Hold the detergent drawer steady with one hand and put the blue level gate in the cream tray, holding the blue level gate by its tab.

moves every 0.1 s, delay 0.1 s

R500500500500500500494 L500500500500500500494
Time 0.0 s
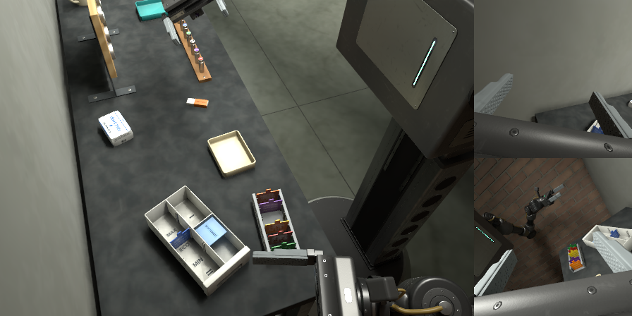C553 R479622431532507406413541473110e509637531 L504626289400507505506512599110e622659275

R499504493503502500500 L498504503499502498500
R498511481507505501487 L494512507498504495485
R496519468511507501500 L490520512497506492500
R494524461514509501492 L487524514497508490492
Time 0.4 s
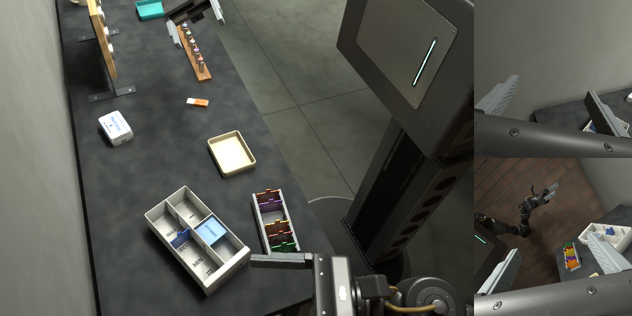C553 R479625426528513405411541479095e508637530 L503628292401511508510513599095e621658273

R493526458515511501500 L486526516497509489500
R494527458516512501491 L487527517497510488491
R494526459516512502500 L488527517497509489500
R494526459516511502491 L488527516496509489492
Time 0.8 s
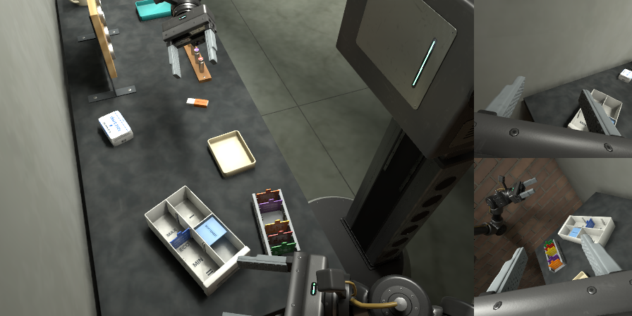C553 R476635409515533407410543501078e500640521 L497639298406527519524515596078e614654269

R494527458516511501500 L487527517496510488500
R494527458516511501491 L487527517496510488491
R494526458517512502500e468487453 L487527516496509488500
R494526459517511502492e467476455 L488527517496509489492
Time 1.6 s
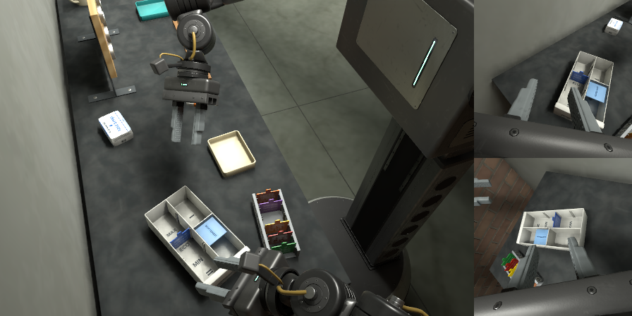C553 R472656376488570429415529543043e477631484 L487661311426556538552512585045e591650267

R495525460516511502500e482454432 L488526516496509488500e466487502
R495525460517511502494e490458425 L489527517496509489494e467483501
R495526459517511501500e499460420 L489527516496509489500e467482502
R495526458516512501500e509465417 L488527516496509489500e465481505
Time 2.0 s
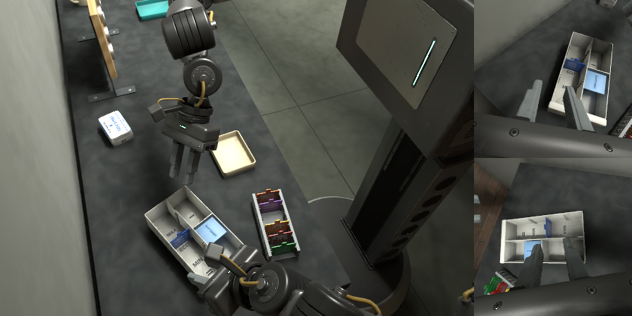C553 R470665362478581446421518559030e470615458 L482670317439567542563508578032e578646269

R495524461515511501500e517475424 L489525514496509489500e466480505
R497522466513509501500e522486431 L490523514497508490500e469482507
R499515477509506501500e519491452 L493516510498505494500e478488506
R500507489 L497507506499502497497
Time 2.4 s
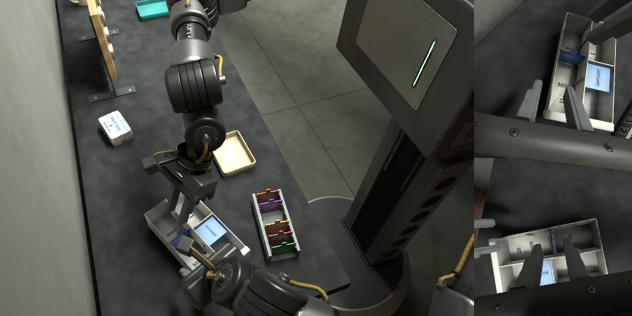C553 R468676345470590470431501573030e476605428 L477682323457578546573500568032e564639271

L500500501499500499497
L500498501500500500497
L500499501
hold
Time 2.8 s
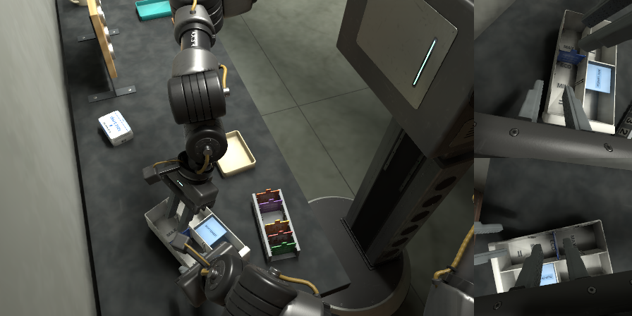C553 R468677344469591471432500573030e479603422 L477683324458579545574500568029e562637272

hold
hold
hold
L500501501
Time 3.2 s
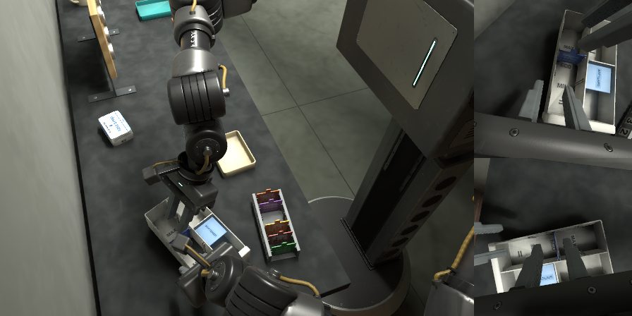C553 R468677344469591471432500573030e479603422 L477683324458579545574500568029e562637272

L499510500
L499519499
L500523499
R500501500500500500496 L500520499
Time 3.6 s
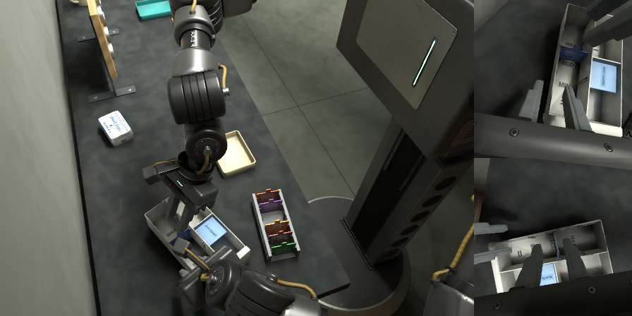C553 R468677344469591471432500573030e479604422 L477686324458579545574500568029e562639272

R500510500 L501515500
R500519499500500500494 L500510500500500500471
R500525499 L500505500
R500523499
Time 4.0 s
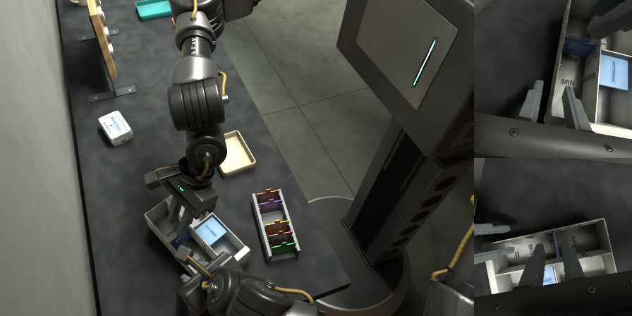C553 R468682343469591471432500573024e479606422 L477693324458579546574500568029e563642273

R500519500
R500513500 L500500500
R500507500
R500504501
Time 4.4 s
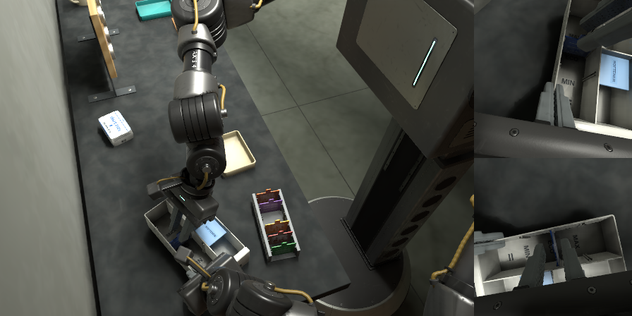C553 R468689343469591471432500573024e480611421 L477693324458579546574500568002e563642274

hold
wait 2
R500499500500500500477
hold
hold
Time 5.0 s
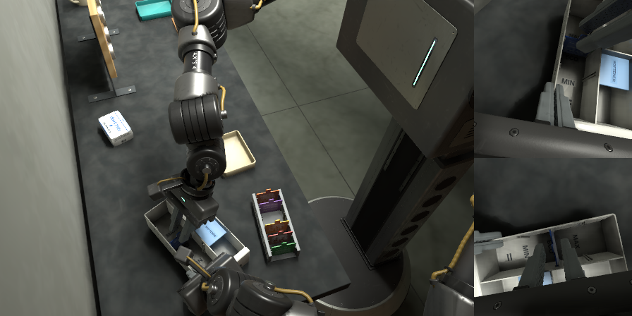C553 R468690343469591471432500573024e480612422 L477693324458579546574500568002e563642274

hold
R500500500
hold
hold
hold
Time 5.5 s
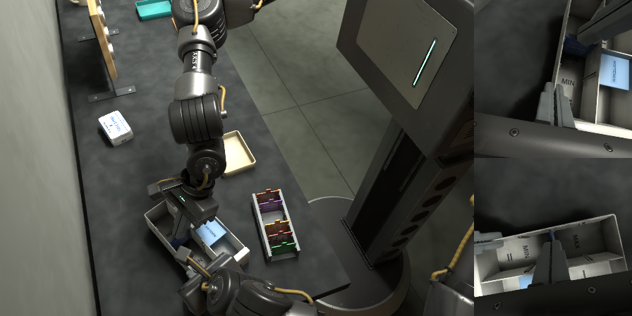C553 R468690343469591471432500573001e480612422 L477693324458579546574500568002e563642274

R500495500
R500488500
R500477500
R501469500
R501464501e496473501
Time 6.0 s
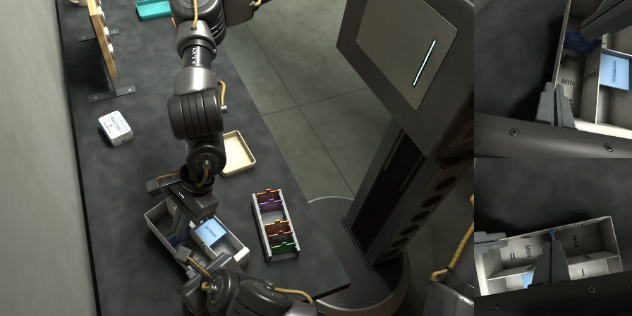C553 R468685343469591471432500573001e480609422 L477693324458579546574500568002e563642274

R502463505499501499500e494466505
R508472521495503496500e485475527
R515483537490504493500e479494551
R519493549487506491500e476511569
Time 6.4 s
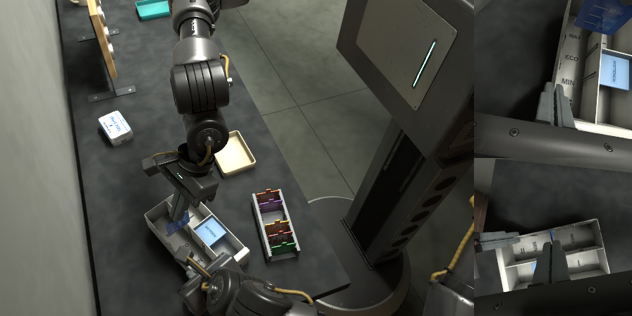C553 R470672346470590469433503574001e477598425 L477693323458579546574500568002e563642273

R521498552485507490500
R522503551484507489500
R522508548484507489500e496537580
R521510547484507489500e505542582
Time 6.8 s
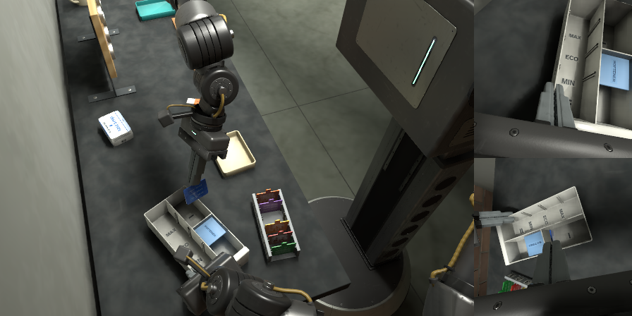C553 R477670366478586454442526577001e469604453 L477693324458579546574500568002e563642274

R520511547484507489500
R519513548483507489500
R520517549483507489500
R521520549484506490500
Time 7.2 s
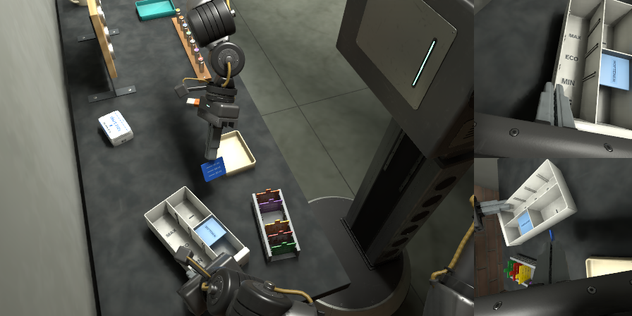C553 R484673382484578440453548574001e474620486 L477693324458579546574500568002e563642273

R520521547485506491500
R516520541488505492500
R511517532491504494500
R506511518494502497500
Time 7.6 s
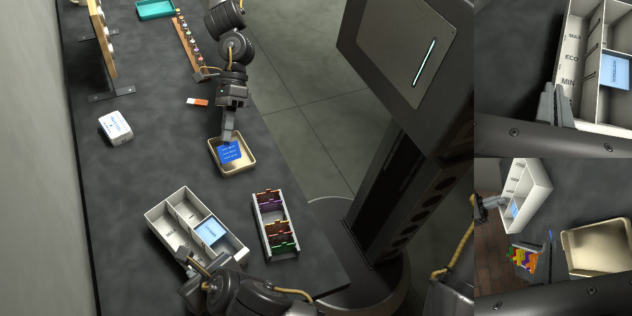C553 R492682403488565425469569565001e493631518 L477693324458579545574500568002e563642273

hold
hold
R500500500
hold
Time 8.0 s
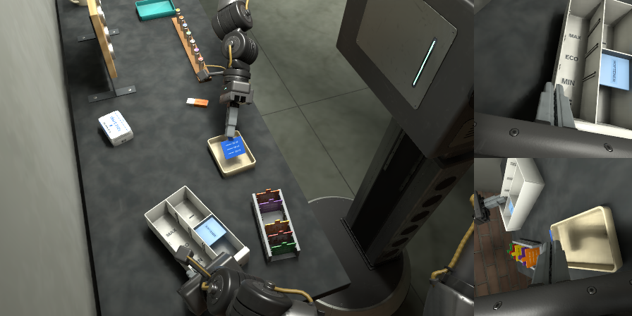C553 R494684407489562422472573562001e499632525 L477693324458579546574500568002e563642274

R500505501
R499515501
R499521501500501500500
R499520501
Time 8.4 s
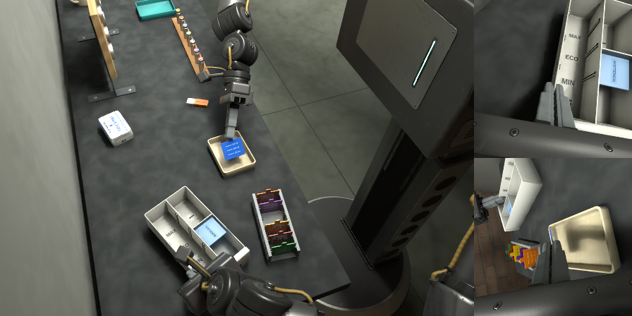C553 R494686408489562422472573562001e500634525 L477693324458579545574500568002e563642274

R499514500
R500508500
R501503500500500500539
hold
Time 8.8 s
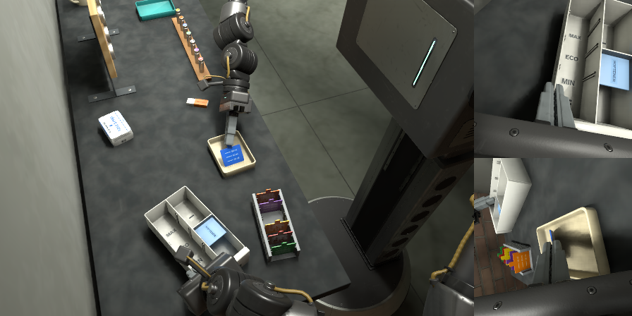C553 R493693408488561422472573562001e502637524 L477693324458579545574500568002e563642274

hold
hold
hold
hold
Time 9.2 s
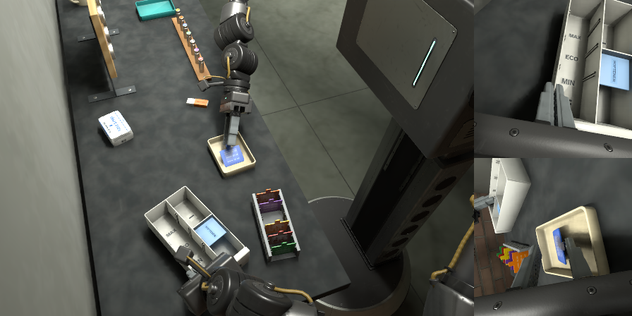C553 R494693408488561422472573562040e502637525 L477693324458579545574500568002e563642274

hold
hold
R498496504
R497491508 L500500500500500500528
R496482509
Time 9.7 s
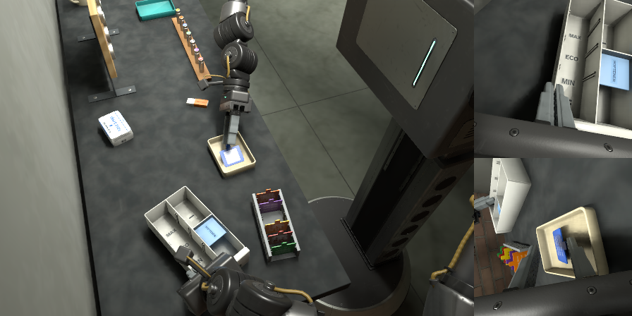C553 R493692409488561422472573562040e502637525 L477693324458579545574500568002e563642274

R498475505e493480505
R501467496e487481498
R505463488
R507464484
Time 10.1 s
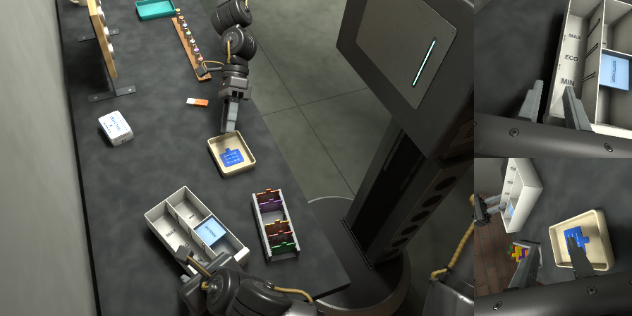C553 R493681410488561422472573562040e500630527 L477694324458579545574500568030e563642274

R506469484 L500498500
R504482490 L501489500
R502493496 L502478498500500500506
R501499500 L507466492
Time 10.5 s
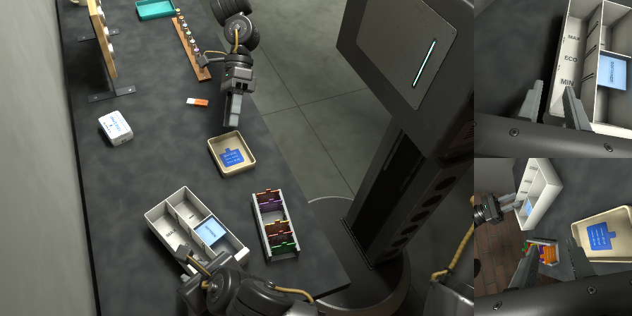C553 R495671404488562422472573562040e493626522 L477691323458579545574500568030e563641273

L513459486500500500510
L517459482e512472478
L516465483e512472480
L510479489
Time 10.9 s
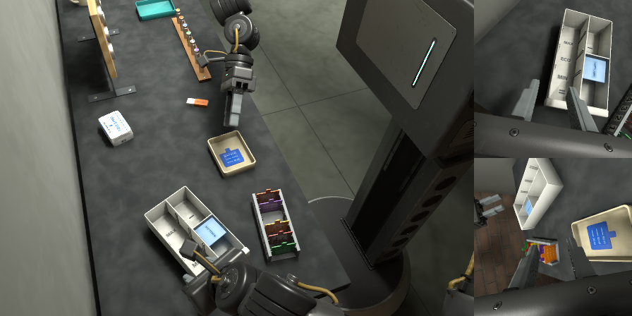C553 R495671405488561422472573562040e493626522 L482676318458579545573500568040e566633267

hold
L500500501
hold
hold
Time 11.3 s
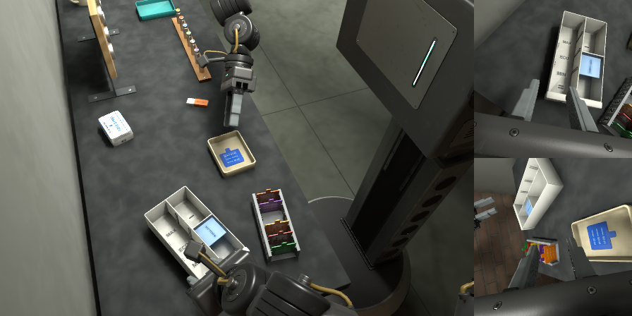C553 R495671405488561422472573562040e493626522 L484672316458579545574500568040e568629264

hold
hold
L500500500
hold
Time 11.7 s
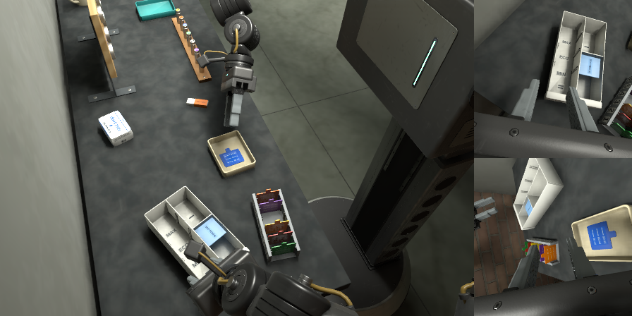C553 R495671404488561422472573562040e493626522 L484672316458579545574500568040e568629264

hold
hold
hold
hold
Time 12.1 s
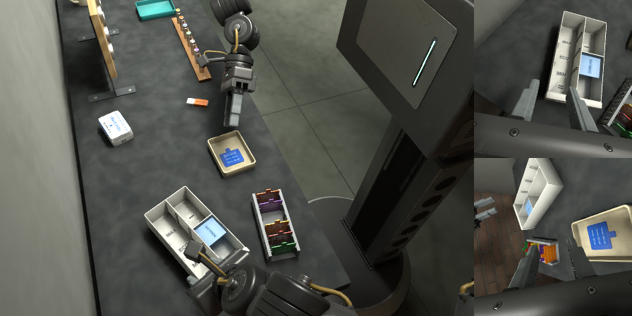C553 R495671404488561422472573562040e493626522 L484672316458579545574500568040e568629264

hold
hold
hold
hold
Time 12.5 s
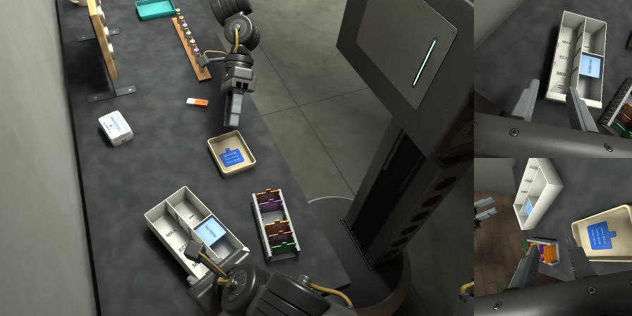C553 R495671404488561422472573562040e493626522 L484672316458579545574500568040e568629264

done
